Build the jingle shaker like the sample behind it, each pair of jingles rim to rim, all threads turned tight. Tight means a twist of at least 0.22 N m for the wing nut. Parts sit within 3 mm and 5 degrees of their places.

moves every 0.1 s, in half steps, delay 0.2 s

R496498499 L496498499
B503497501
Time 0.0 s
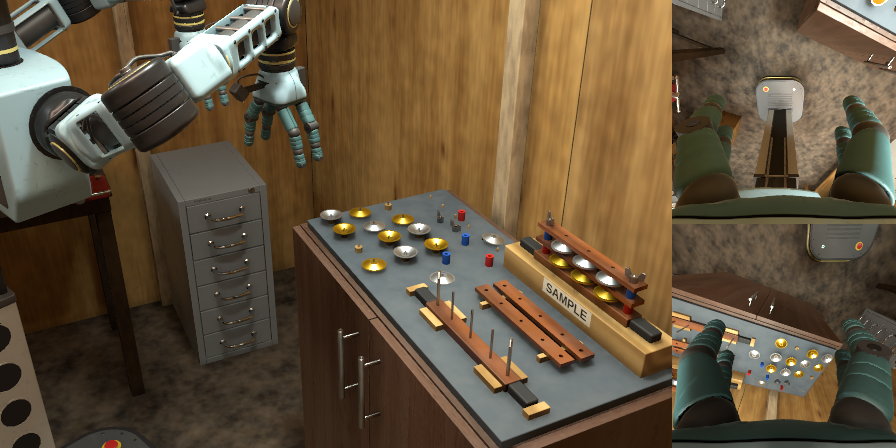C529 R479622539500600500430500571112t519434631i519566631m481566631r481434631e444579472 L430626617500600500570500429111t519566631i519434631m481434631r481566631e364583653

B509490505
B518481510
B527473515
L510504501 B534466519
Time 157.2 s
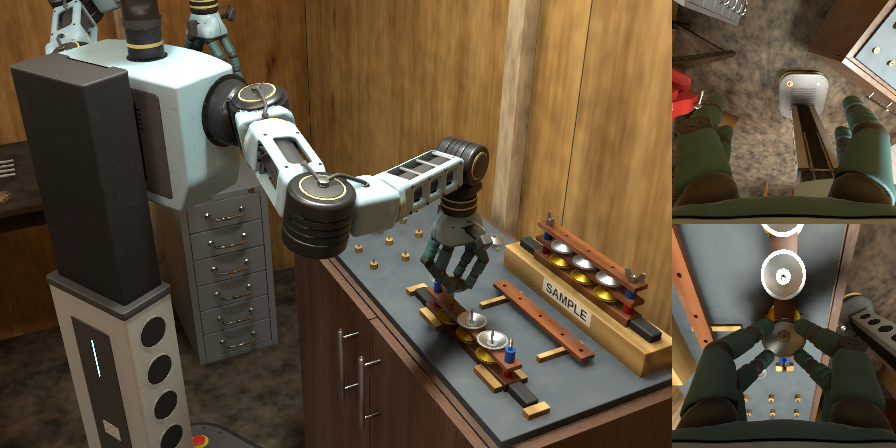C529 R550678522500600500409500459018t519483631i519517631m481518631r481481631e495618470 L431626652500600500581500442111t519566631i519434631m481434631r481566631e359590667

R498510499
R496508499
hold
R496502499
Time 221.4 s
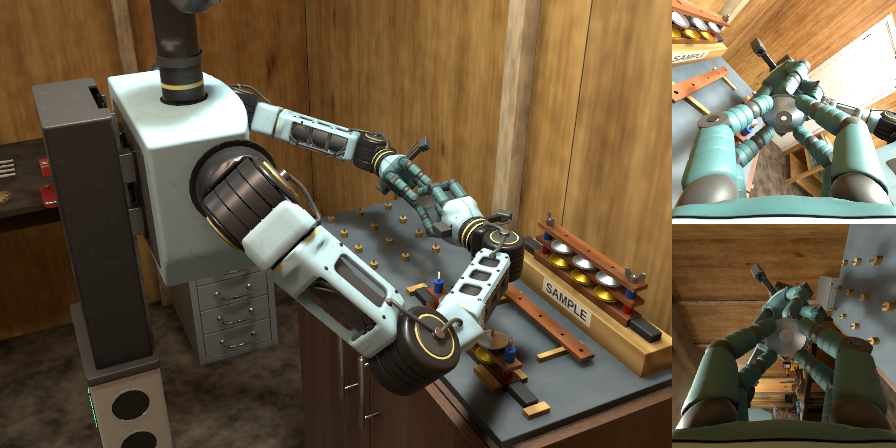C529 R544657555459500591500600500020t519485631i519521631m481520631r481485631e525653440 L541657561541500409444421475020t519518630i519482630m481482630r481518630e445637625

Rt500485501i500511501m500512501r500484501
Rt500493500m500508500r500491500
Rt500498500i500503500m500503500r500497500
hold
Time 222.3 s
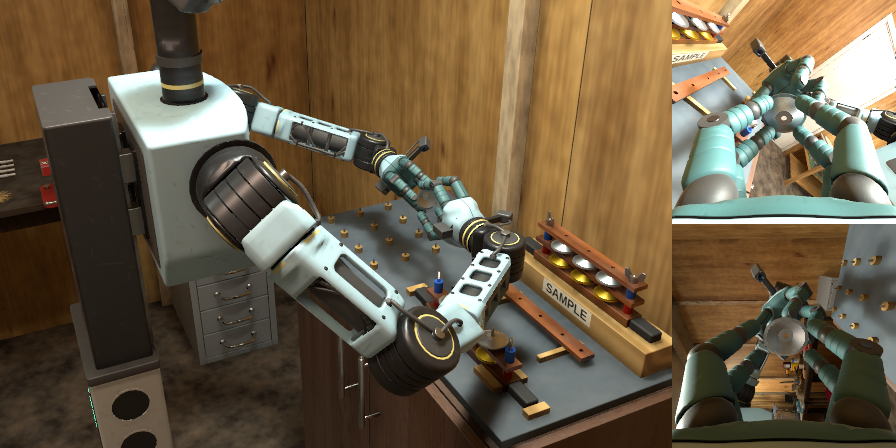C529 R544657555459500591500600500045t518469631i519530631m481531631r481470631e524652440 L541657561541500409444421475020t519518630i519482630m481482630r481518630e445637625

R547498401489522518500
R556500389478540536500 L501498490507510496500
R563500386464560552500 L507500475518526488500e553486487
R567500395449572559500 L513500458532542480500e585472477
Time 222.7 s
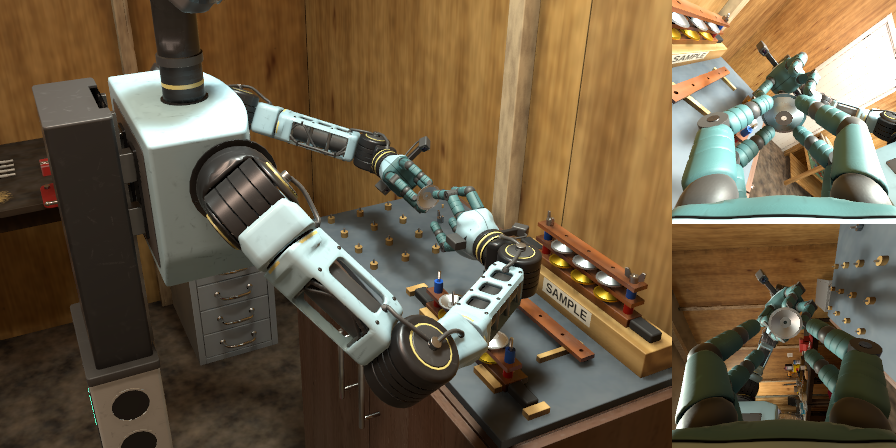C529 R550657542464501593496600498044t518469631i519530631m481531631r481470631e522650430 L541657561541500409444421475020t519518630i519482630m481482630r481518630e445637625

R566498406440572557500 L517500444548554475500
R566496412434566553500 L518500439558558476500
R567494416432560548500 L518500439566554478500
R569494419429556543500 L516498438570548479500
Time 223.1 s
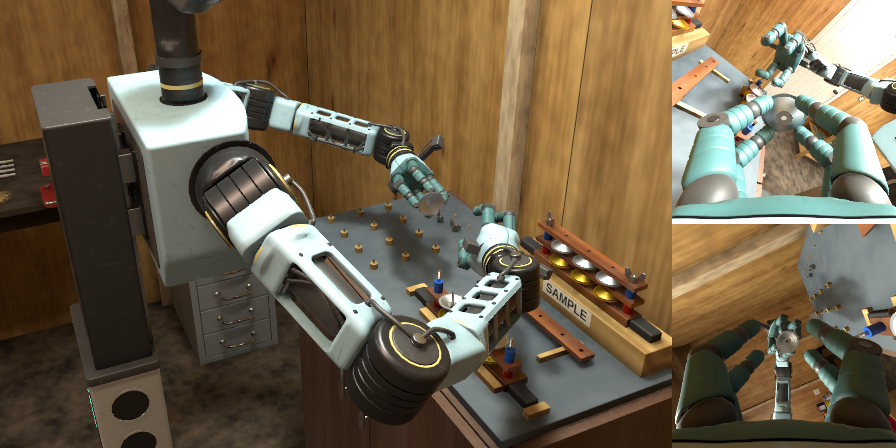C529 R562658524499523597459589479044t518469631i519530631m481531631r481470631e517632409 L542658554521513403431432476020t519518630i519482630m481482630r481518630e457633622

R573496418417552542500 L515496434577542481500
R583498412404548543500 L517496426588538482500
R590498410394542542500 L516500422598528482500
R587498411390532540500 L517504420604520484500
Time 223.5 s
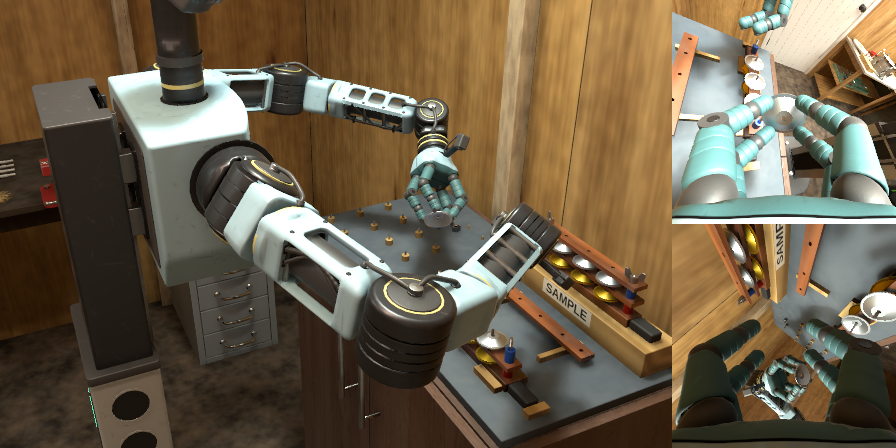C529 R575658509517564575428560465044t518469631i519530631m481531631r481470631e519617406 L545659543495551414415452477020t519518630i519482630m481482630r481518630e475621613

R569496427404520535500 L513514425604508484500e565392362
R544494450427510526500 L512524431600498483500
R520494472455504515500 L506536446581492484500
R503496488 L502546459555492488500
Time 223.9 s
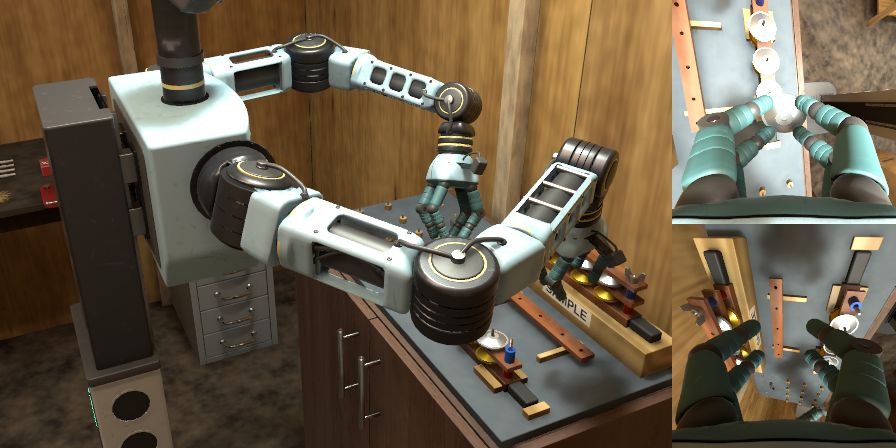C529 R592659490505599515409511459044t518469631i519530631m481531631r481470631e537615429 L549662528493594468408482467020t519518630i519482630m481482630r481518630e491598587

R496500499489500503500 L500554475529494493500
L499560489511496497500
L499558498
L496552501
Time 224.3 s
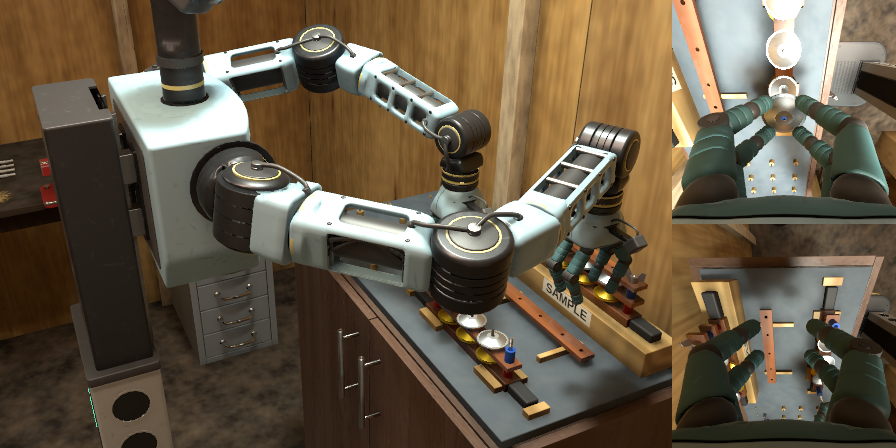C529 R594659486500600500409500459044t518469631i519530631m481531631r481470631e539614434 L550671522500600500409500460020t519518630i519482630m481482630r481518630e494598572

L496534499
hold
L496504499
hold
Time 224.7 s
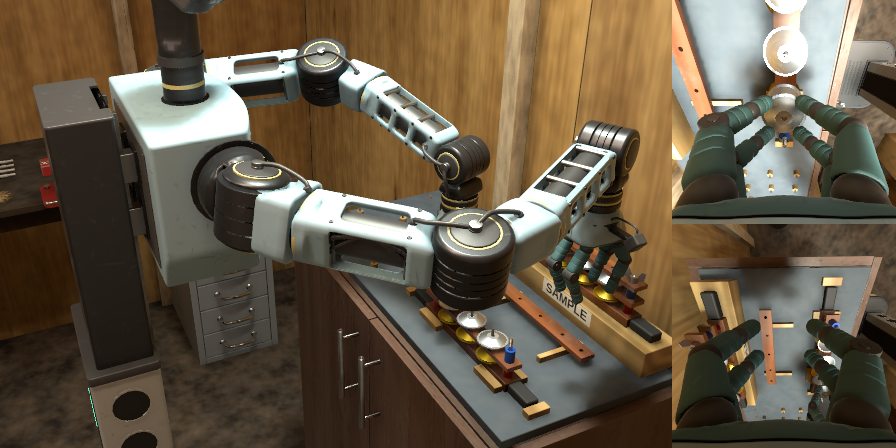C529 R594659487500600500409500459044t518469631i519530631m481531631r481470631e539614434 L551679522500600500409500459020t519518630i519482630m481482630r481518630e495602571

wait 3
R496498501
R495496503 L495498503
hold
hold
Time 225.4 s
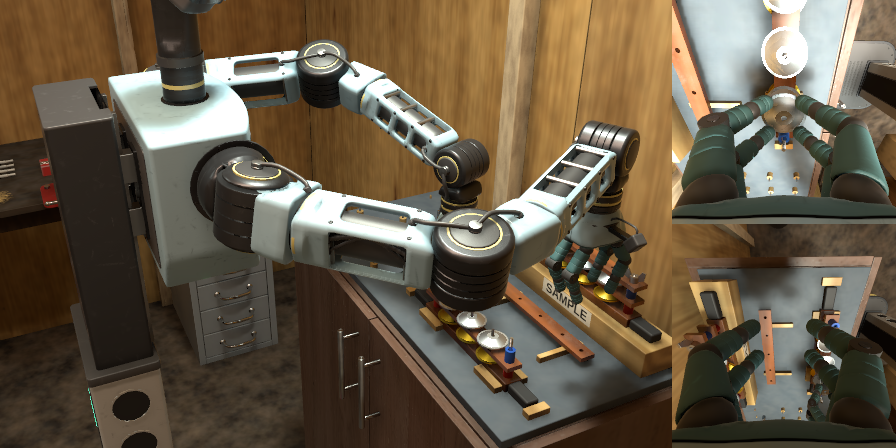C529 R594659487500600500409500459044t518469631i519530631m481531631r481470631e539614434 L551679522500600500409500459020t519518630i519482630m481482630r481518630e495602571

hold
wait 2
L497502503
L497506503
L497510503
